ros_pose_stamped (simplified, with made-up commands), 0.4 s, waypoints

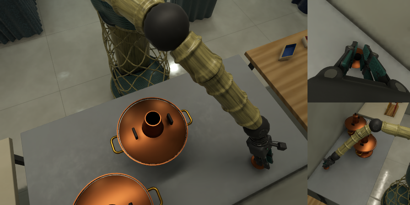R 991 189 53, 56 25 -79, 41 -91 0, 18. Base. Camera 906 -309 882, -39 20 -90, 42 91 2
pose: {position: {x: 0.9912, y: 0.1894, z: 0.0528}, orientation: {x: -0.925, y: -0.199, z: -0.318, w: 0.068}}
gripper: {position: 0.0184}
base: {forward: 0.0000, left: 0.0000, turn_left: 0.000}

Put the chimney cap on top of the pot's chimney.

pose: {position: {x: 0.9816, y: 0.1802, z: 0.1045}, orientation: {x: -0.928, y: -0.180, z: -0.320, w: 0.062}}
gripper: {position: 0.0000}
base: {forward: 0.0002, left: 0.0000, turn_left: 0.000}
